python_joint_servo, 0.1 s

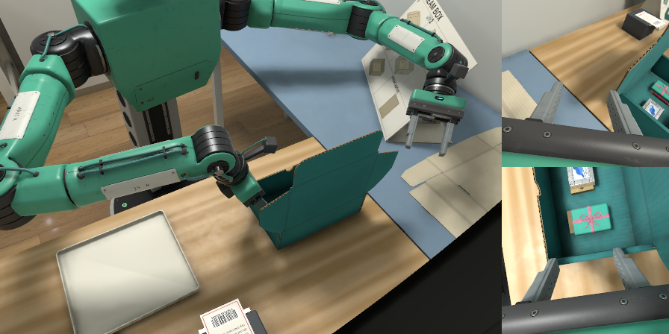R joints 88 35 -83 104 96 -70 -14, 582 -36 897, 7 44 -89, 99 -15 0, 72. L joints 76 58 -64 83 118 -53 -45, 741 306 981, 48 -73 -48, -84 -54 -3, 59. Torso joints 497. Base. Camera 1005 -369 1585, -54 40 -74, 59 81 1
right.servo_j([1.530, 0.613, -1.445, 1.807, 1.669, -1.223, -0.240])
right.gripper.move(0.072)
left.servo_j([1.320, 1.004, -1.119, 1.451, 2.059, -0.919, -0.783])
left.gripper.move(0.059)
torso.move(0.497)
base.move(0.000, 0.000, 0.000)

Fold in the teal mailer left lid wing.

right.servo_j([1.515, 0.611, -1.452, 1.807, 1.652, -1.210, -0.239])
left.servo_j([1.320, 0.957, -1.137, 1.449, 2.006, -0.872, -0.730])
